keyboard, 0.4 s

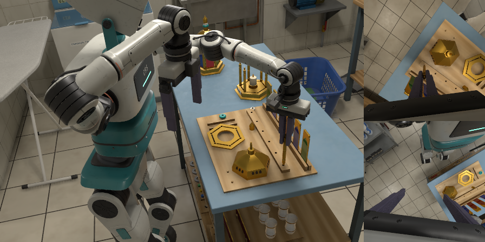R -52 580 855, 0 100 0, 50 0 87, 128. L 265 846 1022, 0 100 0, -82 0 57, 10. Base. Camera 982, -6 58 81, 99 10 0

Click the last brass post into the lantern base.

L> a19 r39 w60 x10
